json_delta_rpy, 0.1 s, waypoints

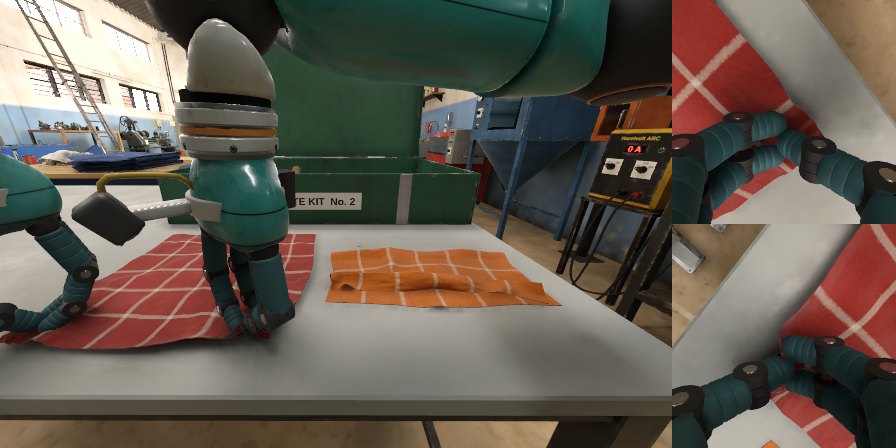R 362 76 14, 4 4 -100, 71 71 6, 0, tips 0 -2 137, 12 6 141, -12 6 142. L 363 271 14, 3 -2 -100, -72 70 -3, 0, tips 0 4 139, 12 -7 143, -12 -7 143. Base. Head 0 20. Camera 186 0 172, 94 0 -34, 0 -100 0

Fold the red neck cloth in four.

{"right": {"position": {"x": 0.1, "y": -0.1, "z": 0.2}, "rotation": {"roll": 0.1, "pitch": -0.1, "yaw": 0.0}, "thumb": {"thumb_x": 0.0, "thumb_y": 4.9, "thumb_z": -0.7}, "index": {"index_x": 0.0, "index_y": -5.9, "index_z": -0.7}, "middle": {"middle_x": 0.0, "middle_y": -6.3, "middle_z": -1.2}}, "left": {"position": {"x": 0.3, "y": -0.3, "z": 0.0}, "rotation": {"roll": 0.4, "pitch": 0.4, "yaw": 0.0}, "grip": 0.14, "thumb": {"thumb_x": 0.0, "thumb_y": 14.2, "thumb_z": 5.5}, "index": {"index_x": 0.0, "index_y": -10.1, "index_z": 3.5}, "middle": {"middle_x": 0.0, "middle_y": -10.1, "middle_z": 3.5}}, "base": {"forward": 0.6, "left": -0.2, "turn_left": 0.0}, "head": {"pan": 0.1, "tilt": 0.1}}
